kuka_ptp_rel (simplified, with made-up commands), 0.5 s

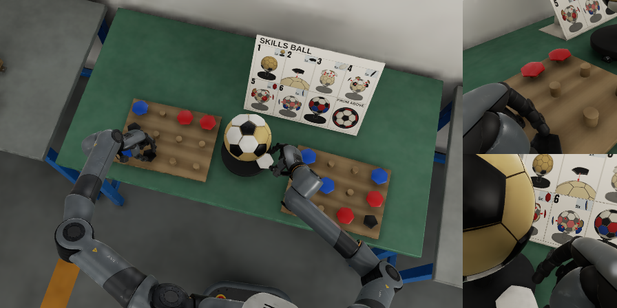R joints 31 34 -47 106 22 -60 79, 604 -12 861, 4 49 -87, 99 -12 -3, 24, tips 17 19 123, 26 74 125, 6 44 75, -13 40 66. L joints 53 79 -72 72 137 -48 -32, 581 420 829, -20 -35 -92, -93 36 7, 12, tips 17 -27 123, 25 -65 125, 6 -45 64, -14 -42 56. Torso joints 628. Base. Camera 103 66 2334, 32 4 -95, 13 -99 0

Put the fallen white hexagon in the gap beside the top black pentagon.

R: PTP_REL {A1 0.68, A2 -1.96, A3 -0.99, A4 -1.92, A5 -1.32, A6 0.22, A7 0.60}
R: GRIP(24.0)
L: PTP_REL {A1 -0.02, A2 -0.07, A3 0.03, A4 -0.13, A5 0.03, A6 -0.06, A7 -0.07}
L: GRIP(0.0)
